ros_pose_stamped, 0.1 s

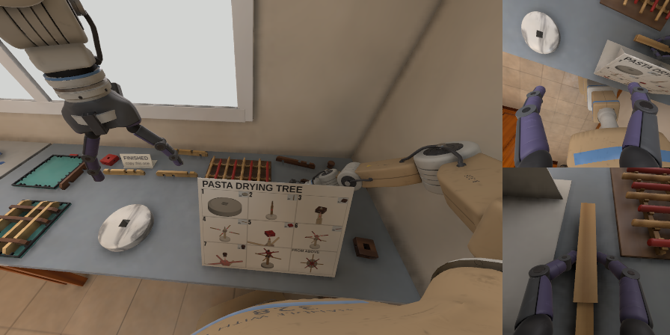R 433 -231 18, 26 72 -64, 94 -34 0, 24, tips 0 -20 146, 0 20 147. L 391 122 372, 0 0 -100, 0 -100 0, 126, tips 0 75 146, 0 -74 147. Base. Camera 97 -26 616, 67 -21 -72, -29 -96 0
right_pose: {position: {x: 0.4326, y: -0.2311, z: 0.0178}, orientation: {x: -0.740, y: -0.522, z: -0.348, w: 0.244}}
right_gripper: {position: 0.0236}
right_thumb: {thumb_x: 0.0000, thumb_y: -0.0200, thumb_z: 0.1461}
right_index: {index_x: 0.0000, index_y: 0.0201, index_z: 0.1468}
left_pose: {position: {x: 0.3914, y: 0.1222, z: 0.3725}, orientation: {x: -1.000, y: 0.000, z: 0.001, w: 0.001}}
left_gripper: {position: 0.1261}
left_thumb: {thumb_x: 0.0000, thumb_y: 0.0746, thumb_z: 0.1460}
left_index: {index_x: 0.0000, index_y: -0.0741, index_z: 0.1465}
base: {forward: 0.0000, left: 0.0000, turn_left: 0.000}

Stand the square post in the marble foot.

right_pose: {position: {x: 0.4325, y: -0.2307, z: 0.0198}, orientation: {x: -0.740, y: -0.522, z: -0.348, w: 0.244}}
right_gripper: {position: 0.0061}
right_thumb: {thumb_x: 0.0000, thumb_y: 0.0106, thumb_z: 0.1291}
right_index: {index_x: 0.0000, index_y: -0.0244, index_z: 0.1188}
base: {forward: 0.0002, left: -0.0001, turn_left: 0.000}
